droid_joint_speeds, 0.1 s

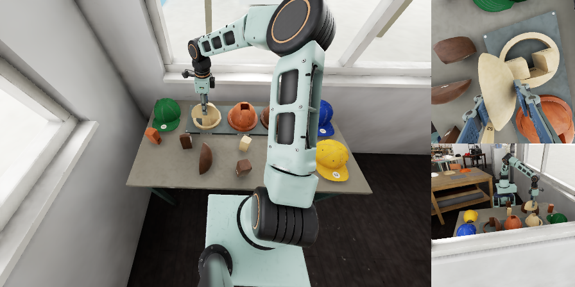R joints 6 46 44 86 -34 63 -42, 544 211 198, -1 -1 -100, 100 -4 -1, 43. Torso joints 409. Base. Camera -11 137 731, 53 2 -85, 4 -100 0

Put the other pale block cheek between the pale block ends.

[-0.23, 0.44, 0.21, -0.81, -0.36, 0.48, -1.73, 0.78, 0.000, 0.000, 0.000, 0.00]
